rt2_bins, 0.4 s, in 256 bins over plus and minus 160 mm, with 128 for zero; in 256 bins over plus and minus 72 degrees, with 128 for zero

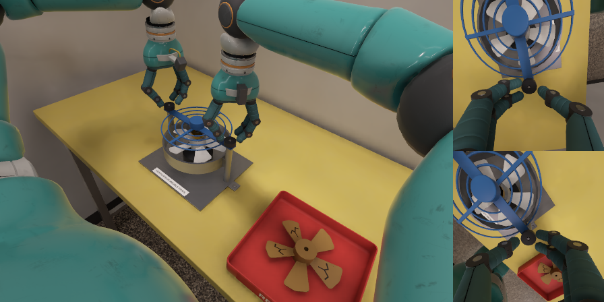R 444 145 155, 0 0 -100, 82 -57 0, 24, tips 0 -23 145, 12 20 146, -12 18 146. L 442 344 154, 1 -1 -100, -97 23 -1, 23, tips 0 24 145, 12 -19 147, -12 -15 146. Base. Camera 111 -101 488, 58 44 -68, 65 -76 7

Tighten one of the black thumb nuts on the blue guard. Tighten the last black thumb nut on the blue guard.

0 119 105 184 128 128 128 71 128 102 128 128 154 129 128 155 128 116 151 182 128 128 154 68 128 155 128 128 102 127 128 99 128 128 128 128
